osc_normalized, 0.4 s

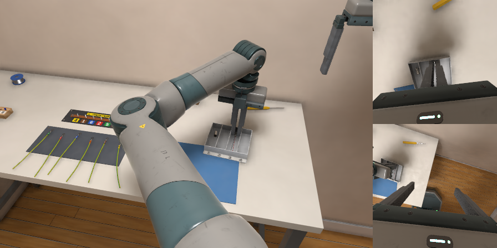R 665 -53 266, 0 0 -100, 0 -100 0, 128. L 684 207 23, 0 0 -100, -22 -98 0, 7. Camera 23 317 626, 75 6 -66, 7 -100 0

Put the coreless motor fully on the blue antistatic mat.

[-0.002, 0.000, 0.001, 0.000, 0.000, 0.000, -1.00, 0.000, -0.001, -0.034, 0.000, 0.000, 0.000, 0.86]
